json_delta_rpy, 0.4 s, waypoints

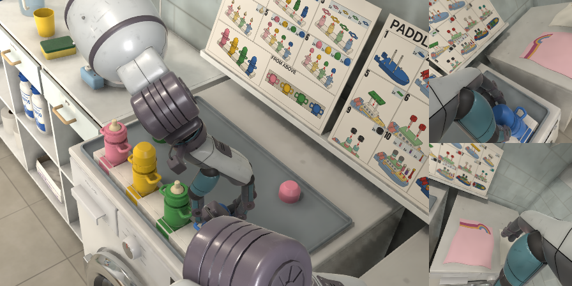R 769 -377 304, 1 0 -100, 100 0 1, 119, tips 21 -14 152, 30 130 154, 6 130 154. L 754 -19 152, -12 -6 -99, -99 0 12, 38, tips 21 -29 153, 34 -88 155, 9 -86 154. Camera 531 -653 912, 23 71 -66, 96 -26 6

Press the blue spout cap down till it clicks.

{"right": {"position": {"x": 0.4, "y": -0.6, "z": -0.7}, "index": {"index_x": 0.0, "index_y": -0.1, "index_z": 0.0}, "middle": {"middle_x": 0.0, "middle_y": -0.1, "middle_z": 0.0}}, "left": {"position": {"x": -2.0, "y": -0.2, "z": -7.3}, "rotation": {"roll": 0.1, "pitch": 2.1, "yaw": 0.0}, "grip": 0.19, "thumb": {"thumb_x": 3.0, "thumb_y": -28.5, "thumb_z": -8.0}, "index": {"index_x": -2.0, "index_y": 15.5, "index_z": -4.0}, "middle": {"middle_x": -0.7, "middle_y": 14.6, "middle_z": -5.1}}}
